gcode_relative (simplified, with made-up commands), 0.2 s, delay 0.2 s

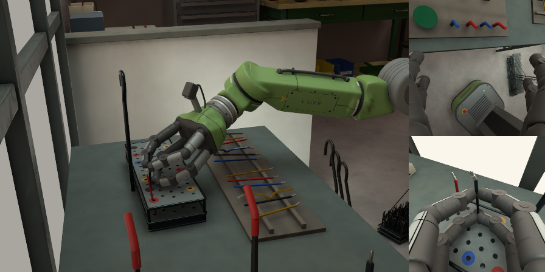R 674 -533 72, 93 -1 -37, -2 -100 -1, 0, tips 18 -7 147, 18 8 147, -18 6 146, -18 -6 146. L 601 37 140, 11 -58 -81, -59 -69 41, 126, tips 18 74 147, 18 -74 147, -18 -74 147, -18 74 147. Base. Camera 1078 -1 394, -65 -67 -37, -71 70 -3

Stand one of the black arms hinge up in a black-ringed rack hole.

T1 G91 G1 X-1.7 Y0.9 Z1.8 A0.2 B7.6 C0.0 S0.0
